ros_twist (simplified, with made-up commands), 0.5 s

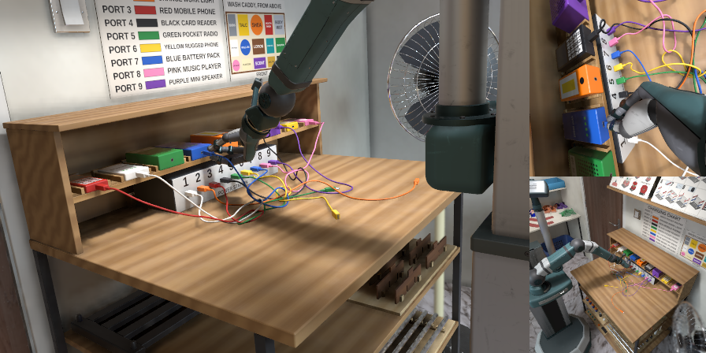R 129 785 906, -32 93 -18, 55 3 -84, 0, tips 15 38 124, 23 46 124, 6 56 126. Base. Camera -647 7 1117, 75 61 -25, 61 -79 -8

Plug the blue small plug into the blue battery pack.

twist: {linear: {x: 0.001, y: 0.006, z: 0.000}, angular: {x: 0.00, y: 0.00, z: 0.00}}
gripper: {position: 0.000}
thumb: {thumb_x: 0.001, thumb_y: 0.006, thumb_z: -0.001}
index: {index_x: 0.000, index_y: -0.002, index_z: -0.001}
middle: {middle_x: 0.001, middle_y: -0.004, middle_z: -0.003}
cmd_vel: {linear: {x: 0.000, y: 0.000}, angular: {z: 0.000}}
